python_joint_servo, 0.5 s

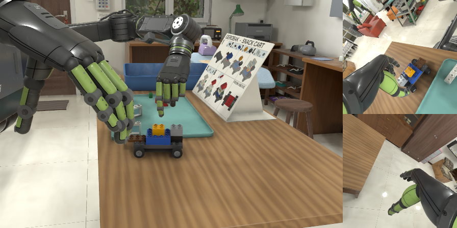R joints 139 88 -105 111 89 -87 24, 402 -424 1046, 1 0 -100, 100 0 1, 96, tips 15 -12 123, 21 106 124, 4 106 125, -13 107 122, -28 104 102. L joints 98 33 -93 81 128 -74 -63, 485 75 921, 1 0 -100, 29 96 1, 51, tips 15 -2 124, 15 -92 126, 6 -43 74, -10 -40 64, -21 -39 58. Torso joints 309. Base. Camera 528 -783 1180, -4 95 -31, 100 4 2
right.servo_j([2.434, 1.531, -1.839, 1.944, 1.555, -1.512, 0.410])
right.gripper.move(0.096)
right.move_thumb(0.015, -0.012, 0.123)
right.move_index(0.021, 0.106, 0.124)
right.move_middle(0.004, 0.106, 0.125)
right.move_ring(-0.013, 0.107, 0.122)
right.move_little(-0.028, 0.104, 0.102)
left.servo_j([1.709, 0.576, -1.624, 1.411, 2.240, -1.284, -1.103])
left.gripper.move(0.051)
left.move_thumb(0.015, -0.002, 0.124)
left.move_index(0.015, -0.092, 0.126)
left.move_middle(0.006, -0.043, 0.074)
left.move_ring(-0.010, -0.040, 0.064)
left.move_little(-0.021, -0.039, 0.058)
torso.move(0.309)
base.move(0.000, 0.000, 0.000)

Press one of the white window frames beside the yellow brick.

right.servo_j([2.433, 1.532, -1.840, 1.945, 1.554, -1.510, 0.410])
left.servo_j([1.680, 0.594, -1.578, 1.466, 2.296, -1.656, -1.585])
left.move_middle(0.006, -0.044, 0.073)
left.move_ring(-0.010, -0.040, 0.066)
left.move_little(-0.021, -0.039, 0.060)
